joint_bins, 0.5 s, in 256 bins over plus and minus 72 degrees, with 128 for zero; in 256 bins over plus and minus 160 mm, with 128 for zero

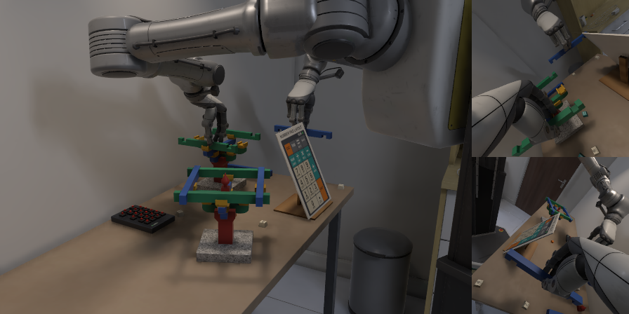R joints 53 41 -42 92 98 -86 -61, 619 -136 966, 0 0 -100, -39 92 0, 9, tips 16 37 134, 25 62 136, 7 63 135, -11 47 60. L joints 65 59 -76 108 76 -40 3, 653 155 960, 2 1 -100, -49 87 -1, 25, tips 15 -30 134, 25 -71 135, 7 -71 136, -11 -44 65. Torso joints 791. Base. Camera -464 739 1288, 83 -48 -29, -51 -86 0

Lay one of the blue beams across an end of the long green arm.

132 126 129 129 114 142 165 0 126 129 128 128 128 128 128 128 128 128 128 128 124 149 134 144 123 126 144 63 128 128 128 128 129 128 128 128 127 128 128 130 128 128 128 128
